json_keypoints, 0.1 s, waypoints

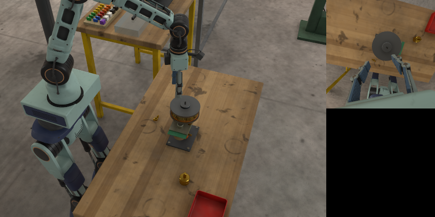R 466 149 268, 0 0 -100, 48 -88 0, 76. Base. Camera 788 -823 1185, -26 65 -71, 93 37 0
{"arm": {"points": [466.6, 148.7, 388.0, 443.3, 191.3, 268.2, 489.2, 106.4, 267.9]}, "base": [0.0, 0.0, 0.000]}

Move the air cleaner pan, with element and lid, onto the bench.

{"arm": {"points": [502.7, 135.9, 360.0, 481.5, 201.1, 240.2, 523.3, 71.3, 239.8]}, "base": [0.4, 0.1, 0.000]}
